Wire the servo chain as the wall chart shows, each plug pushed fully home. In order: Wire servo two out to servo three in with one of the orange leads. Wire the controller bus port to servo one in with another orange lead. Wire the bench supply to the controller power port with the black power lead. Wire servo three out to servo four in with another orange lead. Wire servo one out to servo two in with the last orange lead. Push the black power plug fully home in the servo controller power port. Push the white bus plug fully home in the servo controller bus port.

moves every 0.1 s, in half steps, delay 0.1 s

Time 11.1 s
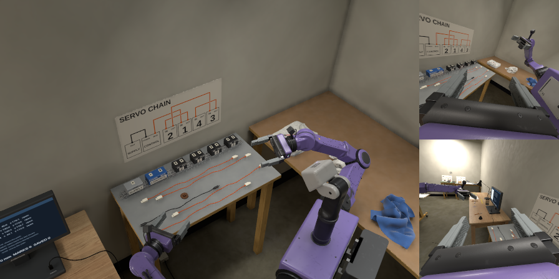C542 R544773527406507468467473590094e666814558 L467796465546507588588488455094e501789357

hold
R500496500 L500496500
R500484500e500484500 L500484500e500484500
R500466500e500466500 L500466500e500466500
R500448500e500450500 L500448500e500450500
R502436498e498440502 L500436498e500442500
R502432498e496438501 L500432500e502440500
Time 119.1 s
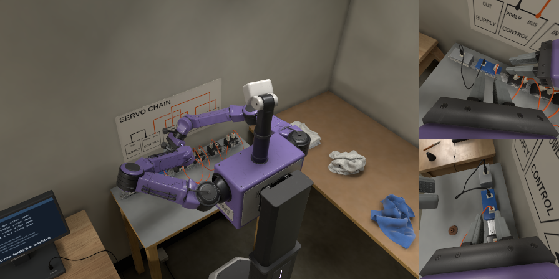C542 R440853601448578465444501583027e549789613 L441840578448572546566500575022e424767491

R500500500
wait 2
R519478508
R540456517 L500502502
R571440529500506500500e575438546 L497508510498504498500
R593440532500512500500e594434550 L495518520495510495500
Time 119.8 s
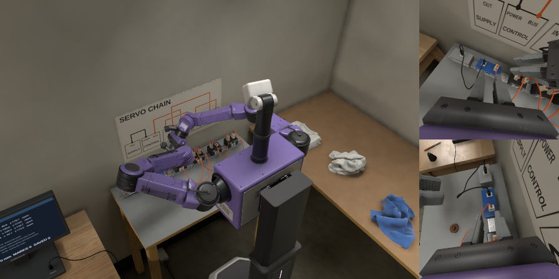C542 R445848603447578465445500584027e555785617 L441841578448572546567500575022e424767491

R611448534500518498500 L489534535491520493500
R619458533500524498500 L486548545487526490500
R623470534498526498500 L482560550485530488500
R625480534498528500500 L482562550488530486500
R626488536498528500500 L480564548489526489500
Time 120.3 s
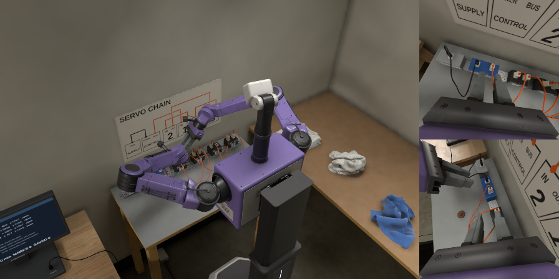C542 R468840611442578475460500592027e580772626 L438850587461579547578501562022e423772493

R625494534500526500500 L480564546493518493500
R607498530500522498500e606474493 L478566544497510496500
R586500523500518498500e582482490 L479566540
R556502517498512498500e554488491 L480558532
R535504511 L483544522
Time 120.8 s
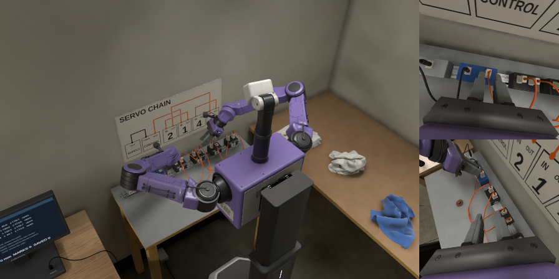C542 R489839617439577484475500597027e602767625 L433864596468582547583500555022e423778501

L488530515
R508502501500502498500 L495518509
R502500500
hold
R500500500500500500500
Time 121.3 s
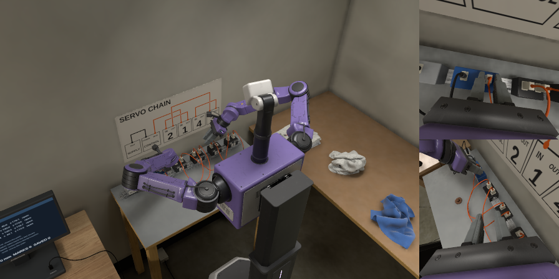C542 R492839618439578485477500597027e604767625 L432868598468582548583500556022e424781503

hold
hold
L500500500500500500478
hold
L500500500
hold
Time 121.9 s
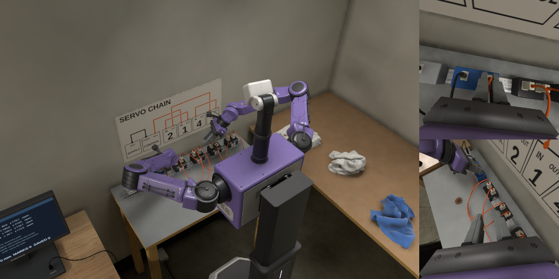C542 R491839618439578485476501597027e604767625 L432868598468582548583500556011e424781503

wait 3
L500502500
L500506500
L500510500
L500516500
hold
hold
